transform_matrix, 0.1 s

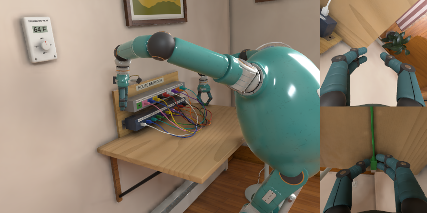R 607 -400 18, 5 -11 -99, 97 25 2, 12, tips 0 -16 145, 12 13 147, -12 14 147. L 525 416 233, 11 7 -99, -71 70 -3, 30, tips 0 24 146, 12 -23 147, -12 -23 146. Base. Camera -387 1195 553, 64 -72 -27, -76 -64 -9
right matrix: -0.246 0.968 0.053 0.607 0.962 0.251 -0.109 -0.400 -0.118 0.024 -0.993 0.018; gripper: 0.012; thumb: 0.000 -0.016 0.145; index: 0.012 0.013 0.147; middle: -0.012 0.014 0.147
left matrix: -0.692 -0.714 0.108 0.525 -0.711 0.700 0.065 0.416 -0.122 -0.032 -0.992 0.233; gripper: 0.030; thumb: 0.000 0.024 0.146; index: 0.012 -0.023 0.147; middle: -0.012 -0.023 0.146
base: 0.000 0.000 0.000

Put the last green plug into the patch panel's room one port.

right matrix: -0.246 0.968 0.050 0.606 0.962 0.250 -0.111 -0.400 -0.119 0.020 -0.993 0.017; gripper: 0.011; thumb: 0.000 -0.017 0.145; index: 0.012 0.008 0.147; middle: -0.012 0.015 0.147
left matrix: -0.692 -0.714 0.109 0.525 -0.711 0.700 0.065 0.416 -0.123 -0.032 -0.992 0.233; thumb: 0.000 0.025 0.145; index: 0.012 -0.023 0.146
